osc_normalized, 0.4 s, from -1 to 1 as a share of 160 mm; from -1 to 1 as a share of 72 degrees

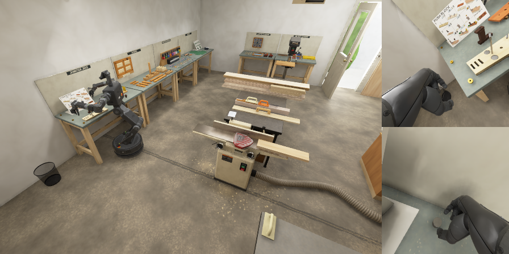R 616 -411 912, 13 21 -97, 85 -52 0, 24, tips 15 19 124, 15 74 125, 6 43 74, -10 41 66, -22 39 60. L 341 432 1066, 0 0 -100, -88 48 0, 19, tips 15 -23 124, 15 -71 125, 6 -43 74, -10 -40 66, -22 -40 59. Base. Camera -1221 2350 2289, 2 -80 -59, -100 -2 -1

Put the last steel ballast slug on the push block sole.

[0.019, 0.013, -0.067, 0.000, 0.000, 0.000, 0.49, 0.000, 0.000, 0.000, 0.000, 0.000, 0.000, 0.000, 0.000, 0.000, 0.000, 0.000, 0.000, 0.000, 0.000, 0.000, 0.000, 0.000, 0.000, 0.000, 0.000, 0.000, 0.59, 0.000, 0.000, 0.000, 0.000, 0.000, 0.000, 0.000, 0.000, 0.000, 0.000, 0.000, 0.000, 0.000, 0.000, 0.000, 0.000, 0.000, 0.000]
